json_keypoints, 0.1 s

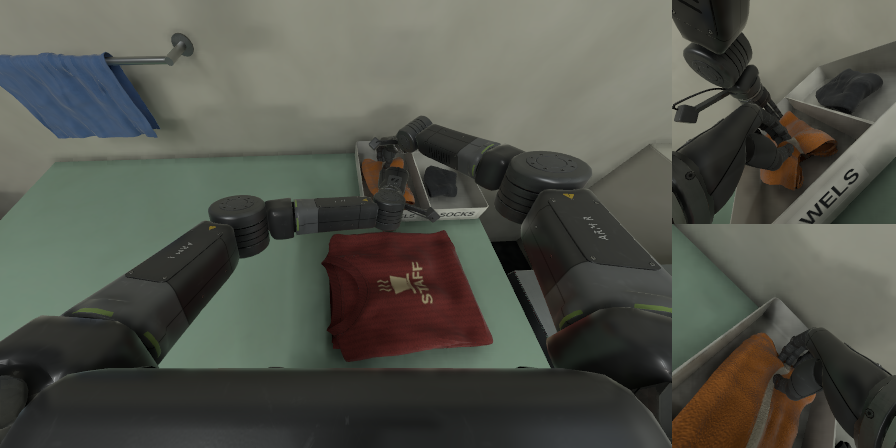R 698 -169 26, 3 0 -100, 98 22 3, 23, tips 15 31 123, 21 68 125, 4 71 125, -12 65 122, -28 67 109. L 554 -185 54, 46 -15 -88, -83 26 -48, 2, tips 17 -41 122, 20 -59 126, 5 -58 125, -13 -53 122, -28 -54 109. Base. Head 0 54. Camera 83 -2 575, 55 0 -84, 0 -100 0
{"right": {"points": [694.5, -168.8, 145.5, 677.0, -173.7, 24.9, 719.2, -164.3, 26.2], "thumb": [15.4, 31.3, 122.9], "index": [20.9, 68.1, 124.6], "middle": [3.8, 71.0, 124.7], "ring": [-12.5, 65.3, 121.6], "little": [-27.7, 67.5, 109.4]}, "left": {"points": [499.0, -167.4, 159.4, 545.2, -181.9, 49.1, 563.7, -187.7, 59.8], "thumb": [17.4, -41.4, 122.4], "index": [19.8, -59.4, 125.6], "middle": [4.7, -57.7, 125.1], "ring": [-12.9, -52.8, 121.6], "little": [-27.6, -54.4, 109.3]}, "base": [0.0, 0.0, 0.000], "head": [0.000, 0.951]}

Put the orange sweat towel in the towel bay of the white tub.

{"right": {"points": [693.9, -169.5, 145.0, 674.3, -175.0, 24.4, 720.2, -164.8, 25.6], "thumb": [15.4, 27.3, 123.9], "index": [20.9, 69.0, 125.6], "middle": [3.8, 70.9, 125.4], "ring": [-12.5, 65.0, 121.6], "little": [-27.6, 67.6, 109.3]}, "left": {"points": [499.3, -167.3, 159.4, 546.3, -182.1, 49.5, 563.0, -187.4, 59.2], "thumb": [18.9, -64.4, 111.3], "index": [19.7, -41.6, 118.6], "middle": [4.9, -49.8, 121.5], "ring": [-12.8, -52.3, 121.4]}, "base": [-0.1, 0.2, 0.000], "head": [-0.001, 0.950]}
